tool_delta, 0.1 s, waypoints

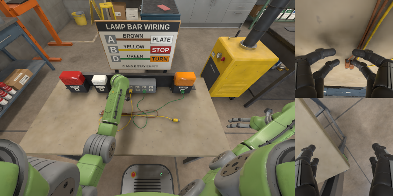R 511 594 209, -2 99 11, 84 8 -54, 126, tips 18 -74 147, 18 74 147, -18 74 147, -18 -74 147. L -237 661 389, -39 92 -5, 13 0 -99, 32, tips 18 24 130, 18 -24 130, -18 -18 147, -18 29 147. Base. Head 0 54. Camera 1502, 0 81 58, 100 0 0

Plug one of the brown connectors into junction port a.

R499500500500500500500 L488500514501498502499t500500501i500500500m500500499r500499500 B500500500 E496498
